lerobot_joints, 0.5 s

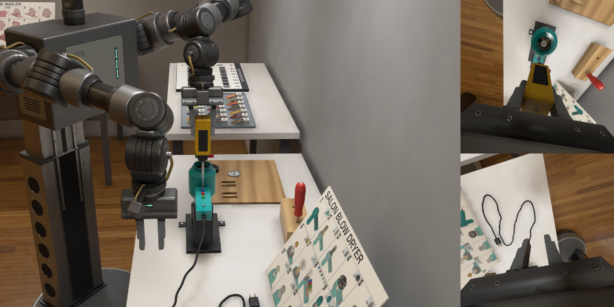R joints 106 21 -131 49 -73 34 -11, 669 -366 252, 0 0 -100, -78 -62 0, 29. L joints 115 10 -100 103 -69 13 136, 512 19 339, 16 -17 -97, 76 65 1, 42. Torso joints 781. Base. Camera 1313 -1043 900, -50 75 -43, 82 56 2
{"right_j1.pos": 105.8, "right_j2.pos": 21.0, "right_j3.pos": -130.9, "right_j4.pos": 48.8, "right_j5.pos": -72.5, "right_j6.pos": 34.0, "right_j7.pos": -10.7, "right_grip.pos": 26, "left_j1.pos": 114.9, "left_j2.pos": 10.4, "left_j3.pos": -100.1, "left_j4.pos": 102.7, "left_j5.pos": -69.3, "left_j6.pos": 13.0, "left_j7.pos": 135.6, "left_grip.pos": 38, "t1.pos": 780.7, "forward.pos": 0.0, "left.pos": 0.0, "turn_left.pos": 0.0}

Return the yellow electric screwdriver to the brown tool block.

{"right_j1.pos": 105.9, "right_j2.pos": 21.1, "right_j3.pos": -130.8, "right_j4.pos": 49.0, "right_j5.pos": -72.5, "right_j6.pos": 33.9, "right_j7.pos": -10.7, "right_grip.pos": 26, "left_j1.pos": 114.9, "left_j2.pos": 10.5, "left_j3.pos": -99.5, "left_j4.pos": 103.2, "left_j5.pos": -70.0, "left_j6.pos": 12.5, "left_j7.pos": 139.5, "left_grip.pos": 29, "t1.pos": 780.5, "forward.pos": 0.0, "left.pos": 0.0, "turn_left.pos": 0.0}
